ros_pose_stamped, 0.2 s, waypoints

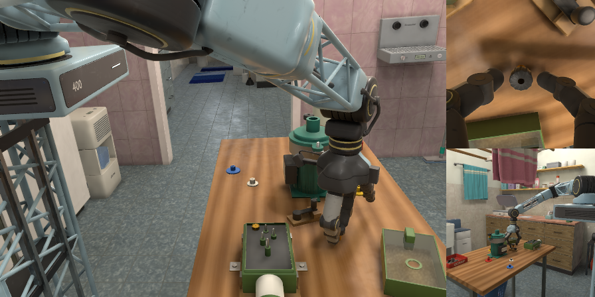R 660 -40 35, 0 0 -100, 53 85 0, 40, tips 0 -33 176, 30 125 157, 0 31 178, -30 124 157. Base. Camera 486 -658 488, -8 92 -39, 100 6 -7
pose: {position: {x: 0.6602, y: -0.0401, z: 0.0346}, orientation: {x: -0.276, y: -0.961, z: -0.001, w: 0.002}}
gripper: {position: 0.0402}
thumb: {thumb_x: 0.0000, thumb_y: -0.0329, thumb_z: 0.1758}
index: {index_x: 0.0303, index_y: 0.1245, index_z: 0.1569}
middle: {middle_x: 0.0000, middle_y: 0.0306, middle_z: 0.1778}
ring: {ring_x: -0.0303, ring_y: 0.1245, ring_z: 0.1571}
base: {forward: 0.0000, left: 0.0000, turn_left: 0.000}

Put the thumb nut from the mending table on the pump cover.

pose: {position: {x: 0.6601, y: -0.0398, z: 0.0350}, orientation: {x: -0.276, y: -0.961, z: -0.001, w: 0.001}}
gripper: {position: 0.0276}
thumb: {thumb_x: 0.0000, thumb_y: -0.0229, thumb_z: 0.1758}
index: {index_x: 0.0303, index_y: 0.1265, index_z: 0.1549}
middle: {middle_x: 0.0000, middle_y: 0.0186, middle_z: 0.1778}
ring: {ring_x: -0.0303, ring_y: 0.1265, ring_z: 0.1551}
